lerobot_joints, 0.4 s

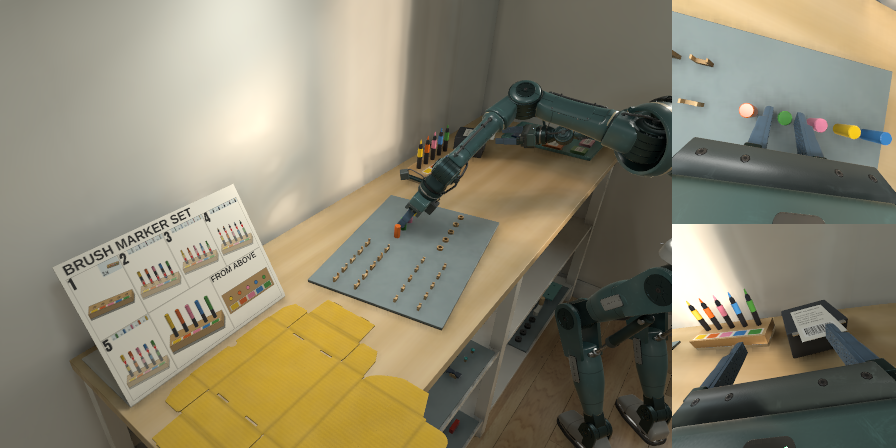R joints 79 -9 -114 47 -45 -16 -34, 654 209 108, 67 72 -18, 73 -68 0, 110. L joints 102 34 116 83 -71 -52 94, 294 741 42, 35 35 -87, 71 -71 0, 30. Torso joints 352. Base. Camera -836 1264 795, 82 -23 -53, -27 -96 0
{"right_j1.pos": 79.5, "right_j2.pos": -9.4, "right_j3.pos": -114.5, "right_j4.pos": 46.8, "right_j5.pos": -44.7, "right_j6.pos": -16.2, "right_j7.pos": -34.4, "right_grip.pos": 100, "left_j1.pos": 102.1, "left_j2.pos": 33.7, "left_j3.pos": 115.8, "left_j4.pos": 83.3, "left_j5.pos": -70.9, "left_j6.pos": -51.7, "left_j7.pos": 94.3, "left_grip.pos": 28, "t1.pos": 351.6, "forward.pos": 0.0, "left.pos": 0.0, "turn_left.pos": 0.0}

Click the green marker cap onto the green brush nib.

{"right_j1.pos": 79.5, "right_j2.pos": -9.4, "right_j3.pos": -114.5, "right_j4.pos": 46.8, "right_j5.pos": -44.7, "right_j6.pos": -16.2, "right_j7.pos": -34.4, "right_grip.pos": 100, "left_j1.pos": 102.0, "left_j2.pos": 34.1, "left_j3.pos": 116.3, "left_j4.pos": 83.2, "left_j5.pos": -70.3, "left_j6.pos": -51.8, "left_j7.pos": 93.8, "left_grip.pos": 0, "t1.pos": 351.6, "forward.pos": 0.0, "left.pos": 0.0, "turn_left.pos": 0.0}
